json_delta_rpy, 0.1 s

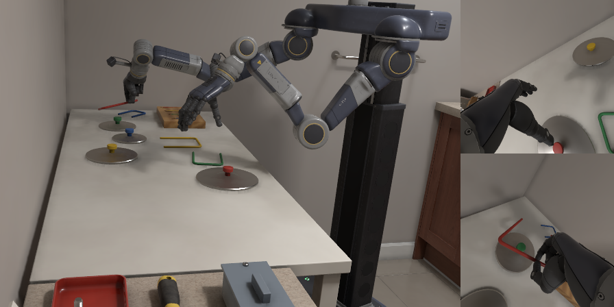R 566 -558 98, 0 -2 -100, -13 -99 2, 0, tips 18 37 105, 19 53 108, 6 45 62, -10 43 56, -22 42 51. L 565 -7 158, 0 1 -100, -100 0 0, 96, tips 15 12 123, 21 -106 124, 4 -106 125, -13 -107 122, -28 -104 102. Base. Camera 1212 1174 487, -51 -81 -29, -85 52 7

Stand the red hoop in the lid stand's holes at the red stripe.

{"base": {"forward": -1.9, "left": -5.1, "turn_left": -0.6}}
